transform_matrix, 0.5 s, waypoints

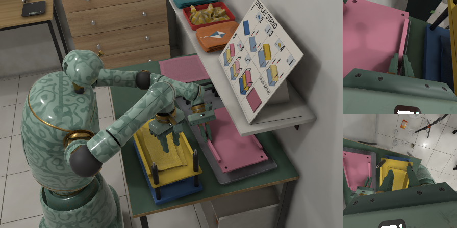R 460 -375 343, 5 -8 -100, -88 -47 0, 36. L 658 -137 76, 8 -68 -73, -100 -10 -2, 12. Base. Camera 340 -1196 1237, 12 73 -67, 97 -22 -7
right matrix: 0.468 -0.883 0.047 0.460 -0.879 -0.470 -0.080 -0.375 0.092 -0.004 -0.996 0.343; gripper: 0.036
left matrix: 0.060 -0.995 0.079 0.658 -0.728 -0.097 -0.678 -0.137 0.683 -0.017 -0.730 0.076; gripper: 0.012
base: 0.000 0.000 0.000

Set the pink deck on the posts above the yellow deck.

right matrix: 0.468 -0.883 0.047 0.460 -0.879 -0.470 -0.080 -0.374 0.093 -0.004 -0.996 0.344
left matrix: 0.051 -0.994 0.093 0.598 -0.726 -0.101 -0.681 -0.163 0.686 -0.032 -0.727 0.263; gripper: 0.000
